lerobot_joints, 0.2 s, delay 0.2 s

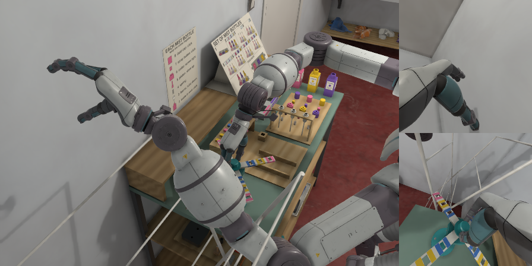R joints 119 14 -91 98 86 -54 10, 634 259 230, -1 -1 -100, 25 97 -1, 15, tips 21 33 153, 23 83 155, 9 54 84. L joints 83 56 -10 88 8 -29 33, 865 667 702, 91 37 -18, -20 0 -98, 119, tips 21 14 152, 30 -130 154, 6 -130 154. Torso joints 440. Camera 232 1080 1158, 42 -63 -65, -85 -53 -4
{"right_j1.pos": 119.0, "right_j2.pos": 13.8, "right_j3.pos": -90.9, "right_j4.pos": 97.7, "right_j5.pos": 85.8, "right_j6.pos": -53.5, "right_j7.pos": 10.4, "right_grip.pos": 13, "right_thumb_x.pos": 20.9, "right_thumb_y.pos": 33.0, "right_thumb_z.pos": 152.9, "right_index_x.pos": 23.3, "right_index_y.pos": 83.3, "right_index_z.pos": 154.8, "right_middle_x.pos": 9.0, "right_middle_y.pos": 53.7, "right_middle_z.pos": 84.0, "left_j1.pos": 83.4, "left_j2.pos": 56.1, "left_j3.pos": -10.0, "left_j4.pos": 88.2, "left_j5.pos": 7.7, "left_j6.pos": -28.6, "left_j7.pos": 33.1, "left_grip.pos": 100, "left_thumb_x.pos": 21.4, "left_thumb_y.pos": 13.5, "left_thumb_z.pos": 151.9, "left_index_x.pos": 29.9, "left_index_y.pos": -129.6, "left_index_z.pos": 153.6, "left_middle_x.pos": 5.8, "left_middle_y.pos": -130.2, "left_middle_z.pos": 154.5, "t1.pos": 440.2}

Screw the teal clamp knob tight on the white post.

{"right_j1.pos": 120.7, "right_j2.pos": 11.8, "right_j3.pos": -92.4, "right_j4.pos": 104.5, "right_j5.pos": 62.4, "right_j6.pos": -66.4, "right_j7.pos": 59.1, "right_grip.pos": 0, "right_thumb_x.pos": 23.6, "right_thumb_y.pos": 51.4, "right_thumb_z.pos": 148.1, "right_index_x.pos": 25.7, "right_index_y.pos": 63.6, "right_index_z.pos": 149.2, "right_middle_x.pos": 9.0, "right_middle_y.pos": 53.7, "right_middle_z.pos": 80.5, "left_j1.pos": 83.4, "left_j2.pos": 56.1, "left_j3.pos": -10.0, "left_j4.pos": 88.2, "left_j5.pos": 7.6, "left_j6.pos": -28.7, "left_j7.pos": 33.1, "left_grip.pos": 100, "left_thumb_x.pos": 21.4, "left_thumb_y.pos": 13.5, "left_thumb_z.pos": 151.9, "left_index_x.pos": 30.0, "left_index_y.pos": -129.6, "left_index_z.pos": 153.6, "left_middle_x.pos": 5.8, "left_middle_y.pos": -130.1, "left_middle_z.pos": 154.5, "t1.pos": 440.0}
